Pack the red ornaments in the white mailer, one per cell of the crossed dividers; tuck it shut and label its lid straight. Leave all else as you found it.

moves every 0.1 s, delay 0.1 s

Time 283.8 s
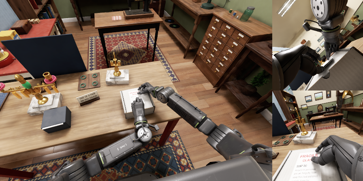C551 R505649370424565507508499600009t513524605i513555605m506537562r492534555l483533550e580614284 L503646344483561577504579439017t513478604i520448605m505448605r491466555l482467549e448623256 E488551

L486493518t501497500e495499503
L486497533l500500501e498493517
Rt498502500i499504501 L488501542e502487528
L490503545t500499500e505485531
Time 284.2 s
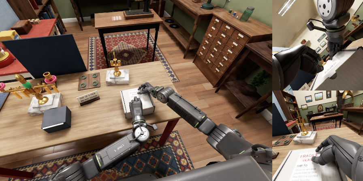C551 R505649371424565507508499600009t513524605i512555605m506537562r492534555l483533550e580614284 L500643346483561577504579438014t513475604i520448605m505448605r491466555l482467549e447623256 E488551

Rt498502499i499503501 L493507536e506487526
Rl499501500 L495510525e505490520
Rt498502499 L498513508e503495509
L501512495
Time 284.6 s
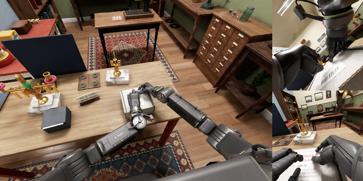C551 R505649370424565507508499600007t512526604i513554606m506537562r492534555l483533550e580614284 L497645359483561577504579439013t513474604i520448605m505448605r491466555l482467550e449618265 E488551

Ri499503500 L503509484
Rl499500501 L504506477
L505504473
L505503474t500502501
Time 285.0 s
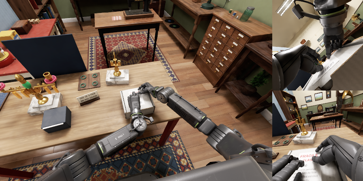C551 R505649370424565507508499600007t512526604i513555605m506537562r492534555l482533550e580614284 L498648356483561577504579439012t513472604i520448605m505448605r491466555l482467550e449620263 E488551

Rt499500500l499500501 L503502481t500503501
Ri499502500 Lt499504501
Rt499499500 Lt499505501
Ri499501500l499500501 L500502499
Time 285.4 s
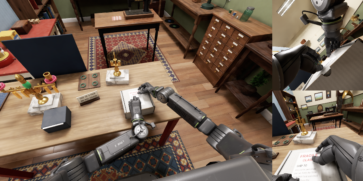C551 R505649370424564507508499600007t512526604i513555605m506537562r492534555l482533550e580614284 L499648349483561577504579439011t513472604i520448605m505448605r491466555l482467550e447622259 E488551

Lt499505501
Rt500502500i500498500l501500500 Lt499506501
R502500499i500499500l501500500 L500497498t500512501i500495501m500495500
R504492499t500498500i500502500 L499489495t500517500i500492501m500492500
R510482498t500493500i500506500 L496479488t500518500
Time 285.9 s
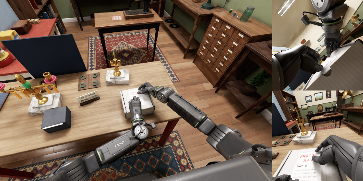C551 R505649370424565506508499600006t513527604i513554605m506537562r492534555l483533550e581614283 L500647348483561577504579438021t513477604i520444606m505444605r491466555l482467550e447622258 E488551

R518471497t500491500i500507500 L491471477t500515499i500496500
R525464496 L485465468t500504500e476508476
R530460495i500502500 L480462463t500495500e473508471
R532458496 L478461461t500493501e477509465
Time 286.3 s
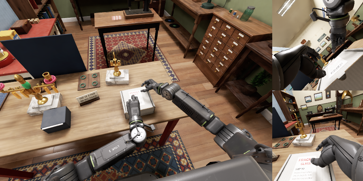C551 R512638369424565507508499600018t513518604i513561605m506537562r492534555l482533550e588610282 L496636339483562577504578438036t513488604i520440606m505440606r491466555l482467550e439624251 E488551

R533458496 L477460461e482509461
R531460496 L479463462t500497500e490510456
R528465496 L481467466e498509454
R520474497 L485475474e503507462
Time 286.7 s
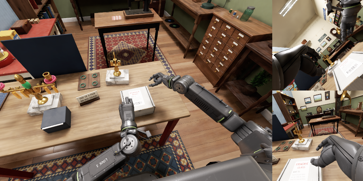C551 R522626369424565507508499600018t513518604i513561605m506537562r492534555l482533550e597604282 L490625329483562577504578438030t513483605i520440606m505440606r491466555l482467550e435626241 E488551

R511485498 L490485484e504504476
hold
hold
hold
